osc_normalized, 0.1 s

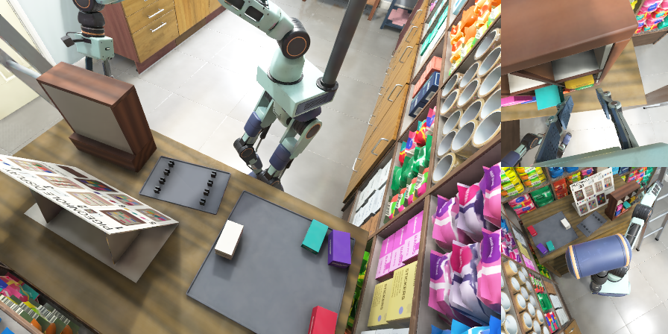R 695 -213 1026, 29 23 -93, 61 -79 0, 56. Base. Camera 669 684 1656, -35 -46 -82, -85 52 7

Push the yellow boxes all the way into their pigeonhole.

[-0.111, 0.059, 0.017, -0.014, 0.012, -0.003, 0.03, 0.000, 0.000, 0.000]
